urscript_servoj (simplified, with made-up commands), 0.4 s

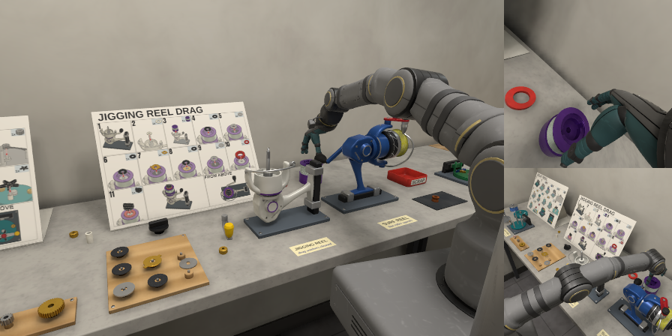R joints 8 66 10 39 -2 39 -11, 724 -20 91, 0 0 -100, 100 9 0, 81, tips 12 -10 103, 20 89 104, 5 90 105. Torso joints 528. Base. Camera -198 400 390, 92 -22 -33, -23 -97 -1
servoj([0.1403, 1.1535, 0.1700, 0.6814, -0.0363, 0.6752, -0.1926])
rq_move(0)
set_thumb([0.012, -0.010, 0.103])
set_index([0.020, 0.089, 0.104])
set_middle([0.005, 0.090, 0.105])
set_torso([0.528])
set_base([0.000, 0.000, 0.0000])

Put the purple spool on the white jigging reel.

servoj([0.1401, 1.1810, 0.1637, 0.7314, -0.0398, 0.6008, -0.1954])
set_thumb([0.012, -0.011, 0.104])
set_index([0.020, 0.089, 0.105])
set_middle([0.005, 0.090, 0.106])
